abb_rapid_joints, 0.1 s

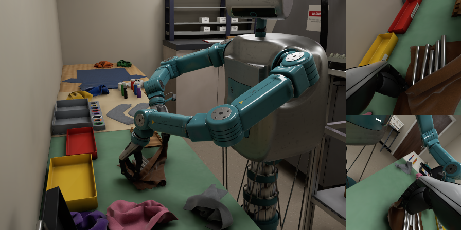R joints 70 47 -83 112 91 -50 -34, 391 -89 87, 0 6 -100, 1 100 6, 0, tips 9 50 119, 18 53 124, 5 56 125. L joints 69 17 -80 75 54 -67 31, 533 49 21, -24 13 -96, -85 46 27, 0, tips 10 -52 120, 20 -38 119, 3 -56 127. Torso joints 341. Base. Camera 712 1114 589, -27 -91 -31, -96 28 0
T_ROB_R: MoveAbsJ [70.3,47.1,-82.7,111.8,90.9,-50.4,-33.7], vmax, fine, tool0;
T_ROB_R: g_MoveTo 0.0;
T_ROB_R: Set_thumb [9.5,49.9,119.3];
T_ROB_R: Set_index [17.5,53.2,123.8];
T_ROB_R: Set_middle [4.5,55.7,125.1];
T_ROB_L: MoveAbsJ [69.1,16.9,-79.5,74.7,54.2,-67.0,30.6], vmax, fine, tool0;
T_ROB_L: g_MoveTo 0.0;
T_ROB_L: Set_thumb [10.0,-52.2,119.6];
T_ROB_L: Set_index [19.6,-38.3,119.0];
T_ROB_L: Set_middle [2.6,-56.5,126.9];
Set_torso [341.4];
Set_base [0.0,0.0,0.0];

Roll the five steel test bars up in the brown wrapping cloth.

T_ROB_R: Set_thumb [18.1,68.1,110.0];
T_ROB_R: Set_index [19.7,36.9,116.0];
T_ROB_R: Set_middle [5.0,46.7,120.5];
T_ROB_L: Set_thumb [18.2,-70.1,109.7];
T_ROB_L: Set_index [19.5,-33.5,116.2];
T_ROB_L: Set_middle [4.7,-43.3,120.0];
Set_base [-0.2,0.0,0.0];
